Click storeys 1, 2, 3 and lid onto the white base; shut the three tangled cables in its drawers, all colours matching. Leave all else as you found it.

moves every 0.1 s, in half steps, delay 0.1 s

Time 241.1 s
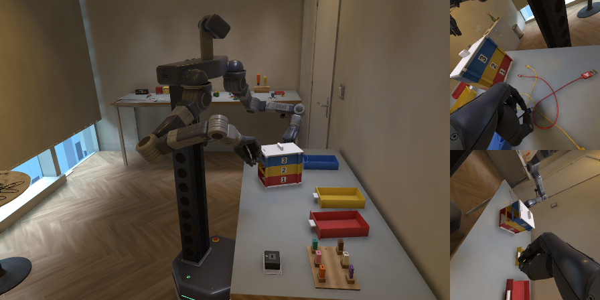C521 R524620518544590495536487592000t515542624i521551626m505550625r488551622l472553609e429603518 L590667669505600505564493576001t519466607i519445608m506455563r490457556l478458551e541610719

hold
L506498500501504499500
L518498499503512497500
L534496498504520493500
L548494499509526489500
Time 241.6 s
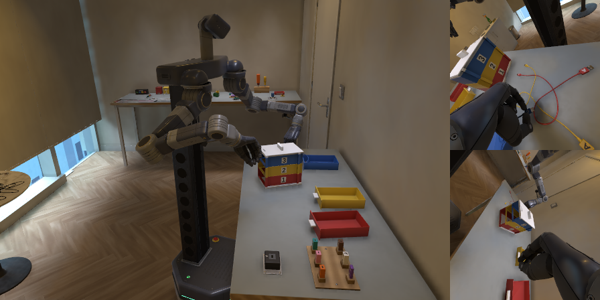C521 R524620518544590495536487592000t515542624i521551626m505550625r488551622l472553609e429603518 L593666669507600506569491572001t518466607i519445608m506455563r490457556l478458551e544609718

L554494496510530488500
L555496495510534488500
L550498495509536489500e555468477
L540498493505536490500
L536500494502534490500
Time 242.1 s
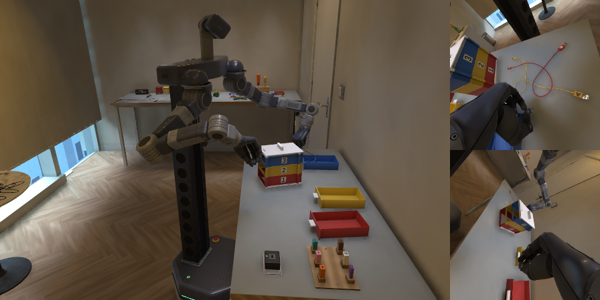C521 R524620518543590495536487592000t515542624i521551626m505550625r488551622l472553609e429603518 L609666668520597511586477546001t518466607i519445608m506455563r490457556l478458551e559601712

L537502493503534492500
L539504489503536492500
L537504484503536492500
L535504481502536490500
L533504480500536489500
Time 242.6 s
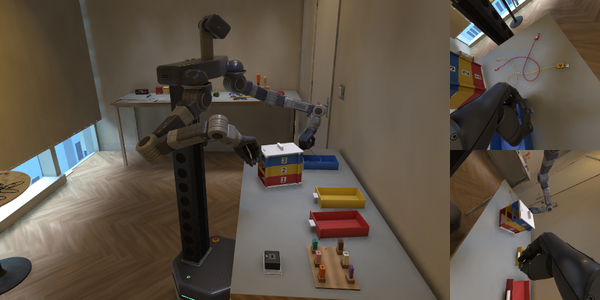C521 R524620518544590495536487592000t515542624i521551626m505550625r488551622l472553609e429603518 L619666665529596505594471517001t518466607i519445608m506455563r490457556l478458551e569597705

L531506477500536492500
L529506473500534492500e525486468
L525508463502530490500
L520510451505526490500
L513516452507520493500
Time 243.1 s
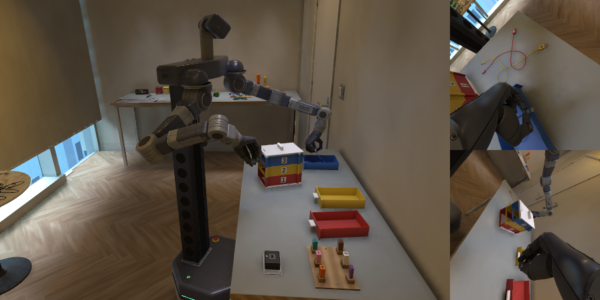C521 R524620518544590495536487592000t515542624i521551626m505550625r488551622l472553609e429603518 L628668657537593495592462486001t518466607i519445608m506455563r490457556l478458551e575594696

L508522462506512497500
L502526473501506501500
L502530485498502504500
L500522494
L499508499
